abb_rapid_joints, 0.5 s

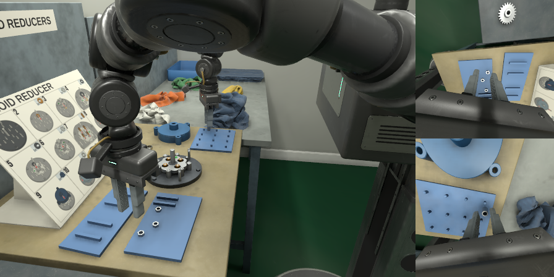R joints 107 36 -125 111 -62 5 -44, 491 -282 893, 0 0 -100, 43 -90 0, 24. L joints 117 40 -126 105 -67 15 45, 520 330 967, 0 0 -100, 96 -29 0, 26. Torso joints 721. Base. Camera 300 713 1306, 17 -89 -43, -98 -19 0
T_ROB_R: MoveAbsJ [107.4,36.0,-125.4,110.7,-61.9,4.6,-44.0], vmax, fine, tool0;
T_ROB_R: g_MoveTo 23.7;
T_ROB_L: MoveAbsJ [116.9,39.5,-126.3,104.6,-67.4,15.1,44.9], vmax, fine, tool0;
T_ROB_L: g_MoveTo 26.2;
Set_torso [720.9];
Set_base [0.0,0.0,0.0];

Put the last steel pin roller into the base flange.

T_ROB_R: MoveAbsJ [107.2,36.0,-125.5,110.5,-61.8,4.5,-44.1], vmax, fine, tool0;
T_ROB_R: g_MoveTo 11.7;
